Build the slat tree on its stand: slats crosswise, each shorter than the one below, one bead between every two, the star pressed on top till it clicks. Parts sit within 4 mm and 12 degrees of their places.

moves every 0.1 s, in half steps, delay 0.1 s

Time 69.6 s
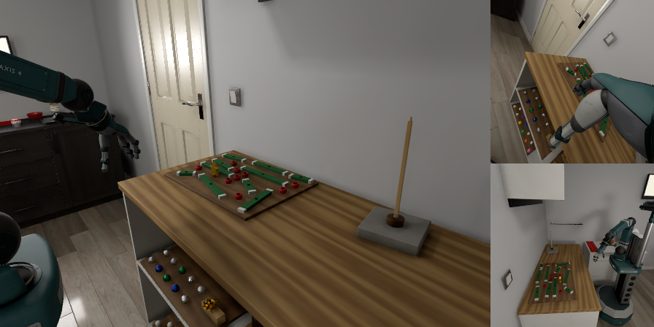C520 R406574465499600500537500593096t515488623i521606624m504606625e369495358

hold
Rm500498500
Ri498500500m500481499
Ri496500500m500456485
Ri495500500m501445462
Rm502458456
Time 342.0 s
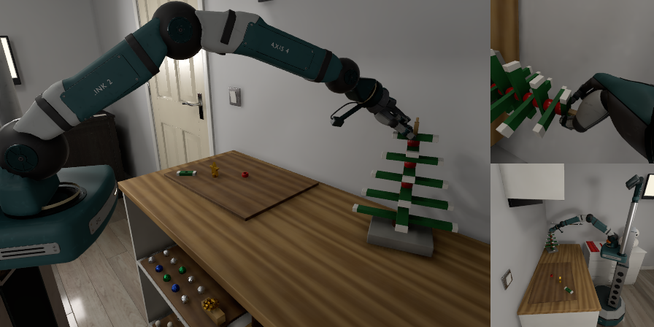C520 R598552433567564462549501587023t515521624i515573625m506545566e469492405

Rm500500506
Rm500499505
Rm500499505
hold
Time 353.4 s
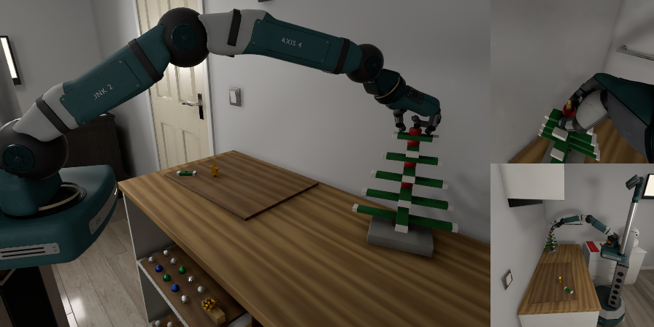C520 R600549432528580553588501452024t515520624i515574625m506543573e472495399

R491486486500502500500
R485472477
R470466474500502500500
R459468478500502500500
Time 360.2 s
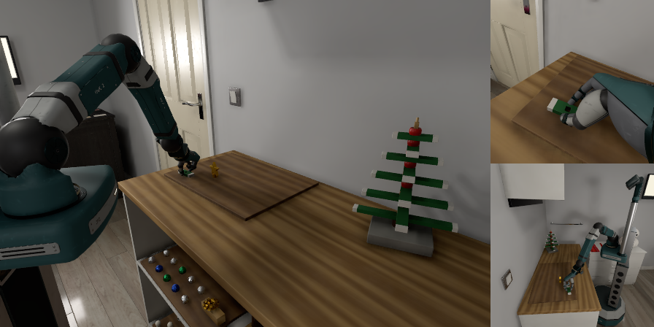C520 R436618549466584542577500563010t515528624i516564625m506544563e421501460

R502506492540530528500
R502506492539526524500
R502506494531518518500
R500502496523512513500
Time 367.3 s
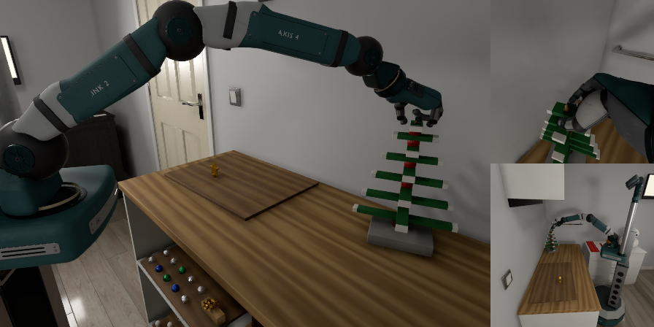C520 R598543429531577555585502448024t515519624i515574625m506543574e469490398

R456480499
R435488518500496500500
R418494535500492500500
R412504545500490500500t500505500i500496500m500500499
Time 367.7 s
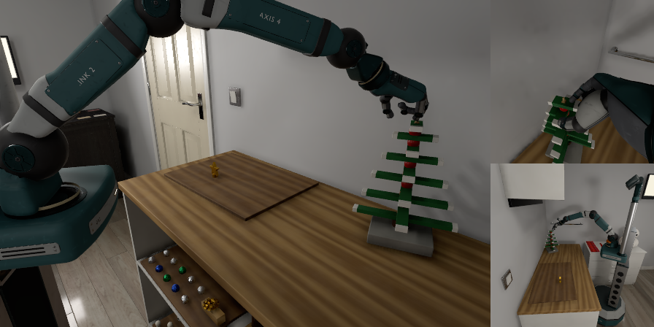C520 R585540432531577556587502450024t515519624i515574625m506543574e459478398

R413516555500488502500t500502500i500498500m500501500
R412528567500486502500t500505499i500495499m500500499
R410536577500484500500t499500500i499500500m500500501
R409540581500482500500i500501500
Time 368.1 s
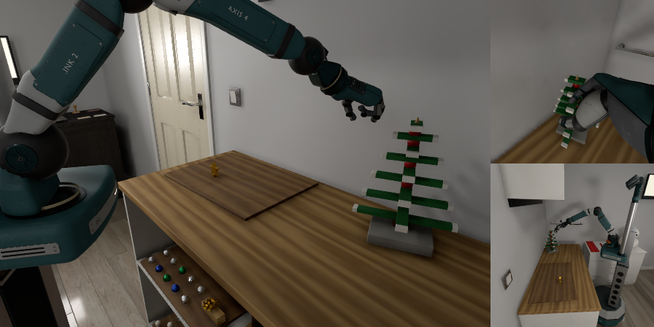C520 R566545445525577559591502459018t516524624i515570625m506544574e448470401

R409542583500482502500
R411544583500482502500
R413546585500480500500t500499500
R413546585500480500500
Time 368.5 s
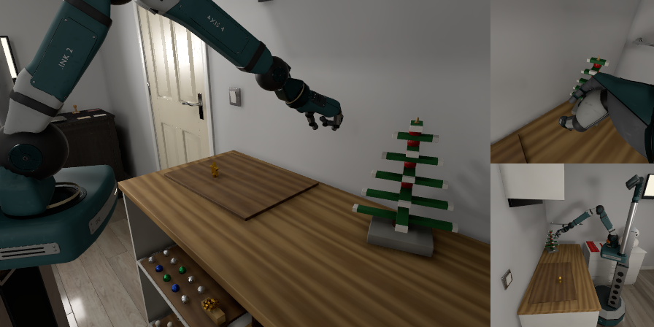C520 R547554462518577562596501471020t515522624i516572625m506544575e442467405

R411546585500480500500
R411546587500478500500
R413546587500478500500
R415548585500478500500
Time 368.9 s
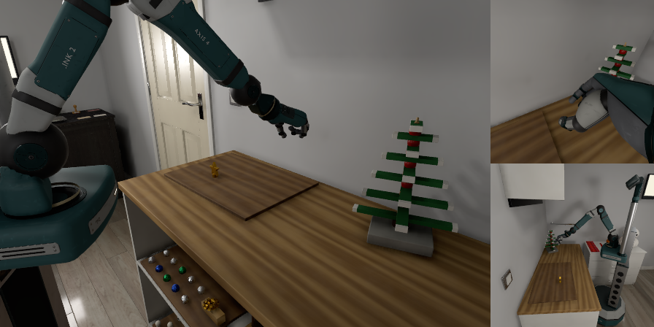C520 R528564479508577563599501486021t515522624i516572625m506544575e439467411

R413548585500478500500
R413548587500478500500
R413548587502478500500
R413548585502478500500
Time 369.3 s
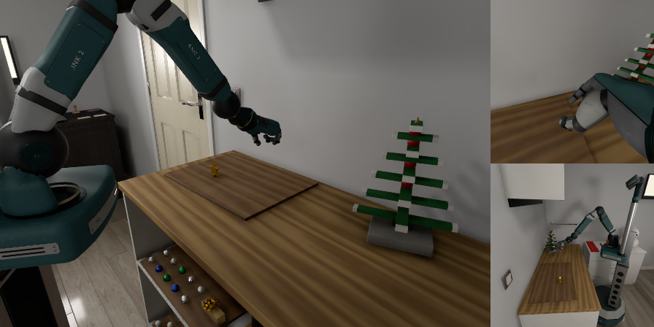C520 R510575496498577564600500502021t515522624i516572625m506544575e438471420

R413548585500478500500
R413548585500478500500
R413548585502478500500
R413550585502478500500
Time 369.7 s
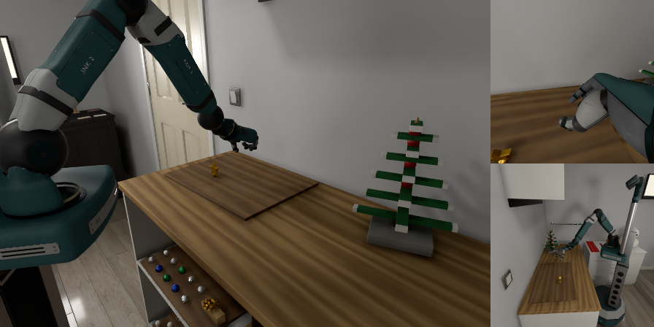C520 R491585514488577563598500519021t515522624i516572625m506544575e437477431

R415548585500478500500
R417548583500480500500
R422544579502482500500
R438534564502486500500
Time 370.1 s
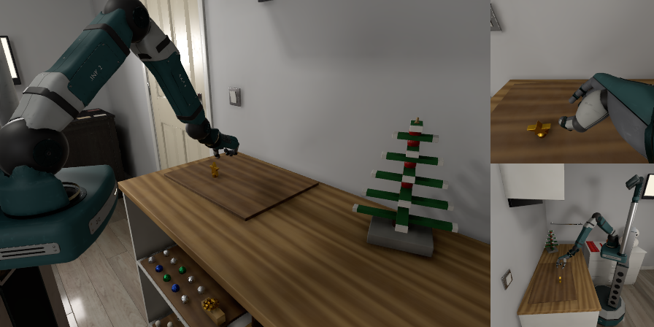C520 R474596531479577560594500533021t515522624i516572625m506544575e434485443

R454524545500490500500
R475512521
hold
R498498500502500500500
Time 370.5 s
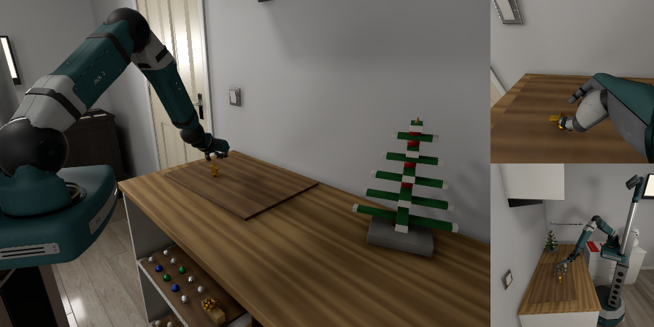C520 R468599537476577559593500538021t515522624i516572625m506544575e432488447

hold
R500500500500500500500
R500502502
R497512510500498500500
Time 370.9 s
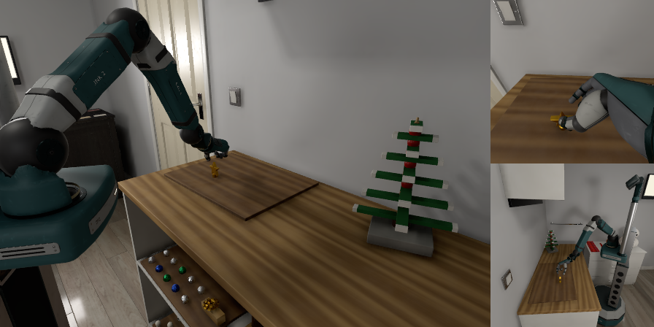C520 R468599537476576560593500538021t515522624i516572625m506544575e432489447

R491524519
R491534519500498500500
R495536512500498500500
R498534506
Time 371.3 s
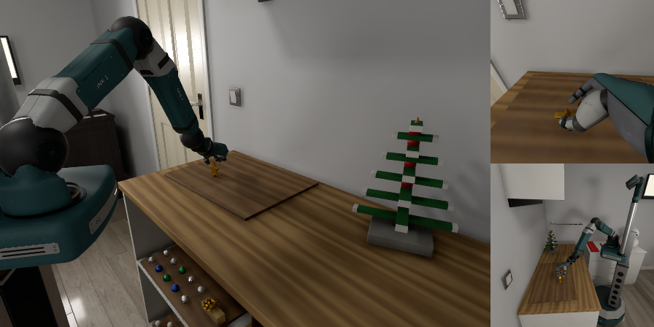C520 R466605540475577559592500540021t515522624i516572625m506544575e432494451

R500530502
R500518500
R500508498t500505500i499496500
R500502498
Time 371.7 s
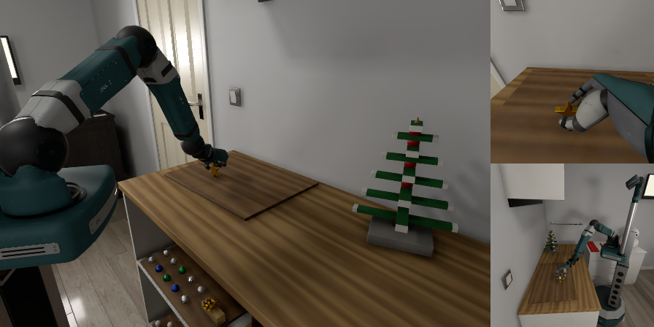C520 R466610541474576559592500540020t515522624i515571625m506544575e433497453

Ri500496500
Rt500503500i500495500
Rt500503500i500495500
Rt500503500i500495500
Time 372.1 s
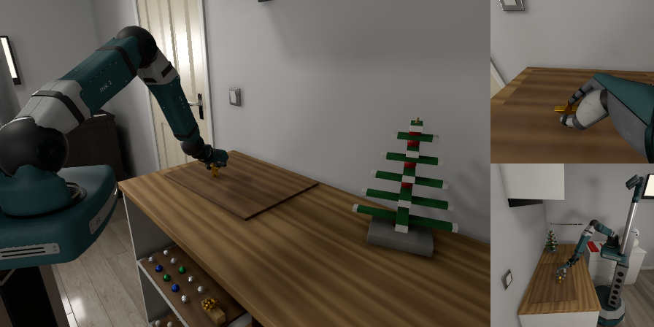C520 R466610540474576559592500540012t515527624i515566625m506544575e433497453

Rt500503500i500495500
Rt500504500i500495500
R500500500i501495500
Rt500499500i501495500
